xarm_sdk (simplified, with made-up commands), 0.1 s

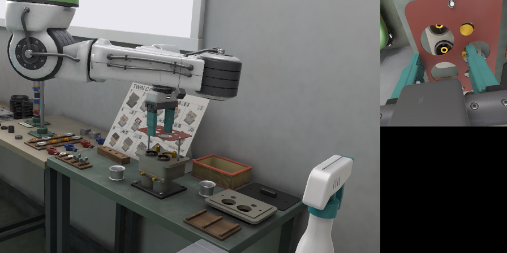R 731 33 996, 0 0 -100, 100 1 0, 62. Base. Camera -104 -782 1306, 75 62 -24, 65 -75 8
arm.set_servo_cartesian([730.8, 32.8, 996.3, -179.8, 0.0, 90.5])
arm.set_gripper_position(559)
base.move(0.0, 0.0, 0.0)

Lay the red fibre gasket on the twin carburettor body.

arm.set_servo_cartesian([730.9, 32.8, 987.0, -179.8, 0.0, 90.5])
arm.set_gripper_position(470)
